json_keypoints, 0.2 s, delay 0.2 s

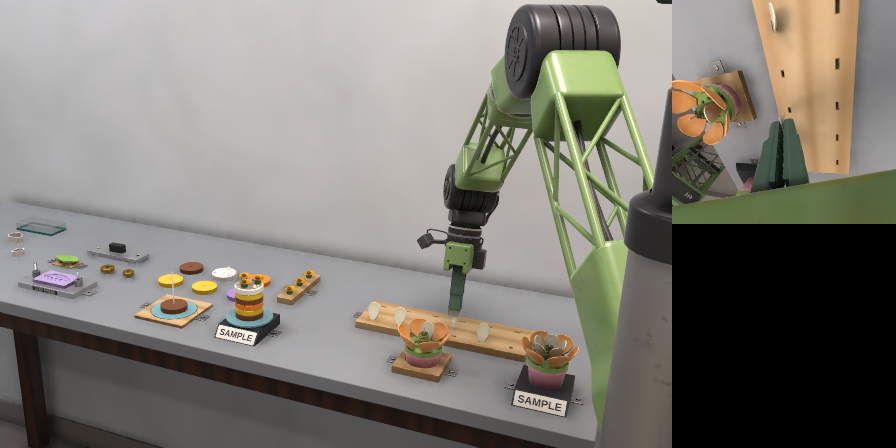R 889 -26 64, -19 12 -97, 85 -47 -23, 3. Base. Camera -390 433 695, 93 -16 -32, -17 -99 2
{"arm": {"points": [911.6, -40.4, 180.9, 878.8, -20.1, 66.6, 898.5, -30.9, 61.4]}, "base": [0.0, 0.0, 0.000]}

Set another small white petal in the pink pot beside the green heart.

{"arm": {"points": [871.7, 22.2, 228.9, 844.7, 21.9, 111.6, 864.4, 23.2, 108.7]}, "base": [0.2, 0.2, 0.000]}
